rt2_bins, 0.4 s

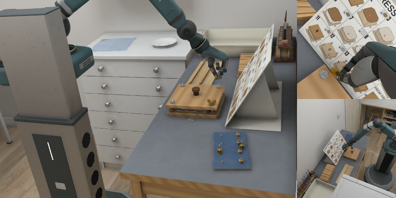R 239 -592 115, 1 0 -100, 25 -97 0, 0, tips 15 40 124, 16 53 126, 6 45 63. Base. Camera -1111 -848 711, 83 35 -44, 33 -93 -12

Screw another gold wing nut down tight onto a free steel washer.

0 125 126 119 128 128 127 255 129 129 127 127 129 128 128 128 128 128 128 128
